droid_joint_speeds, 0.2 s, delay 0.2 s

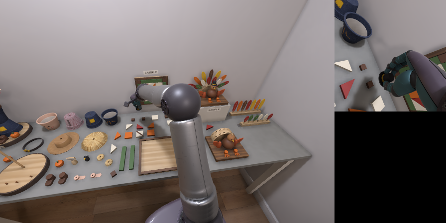R joints -1 33 7 80 4 22 -26, 711 88 169, 20 -13 -97, 90 42 13, 16, tips 15 30 124, 24 61 125, 6 62 125, -10 43 56, -22 42 51. Torso joints 546. Base. Head -20 40. Camera 23 125 681, 72 -26 -64, -34 -94 0

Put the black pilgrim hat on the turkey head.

[0.39, -0.44, 0.07, 0.46, 0.20, -0.01, -0.21, 0.99, 0.000, 0.000, 0.000, 0.000, 0.000, 0.000, 0.000, 0.000, 0.000, 0.000, 0.000, 0.000, 0.000, 0.000, 0.000, 0.000, 0.000, 0.000, 0.00, 0.00, 0.00]
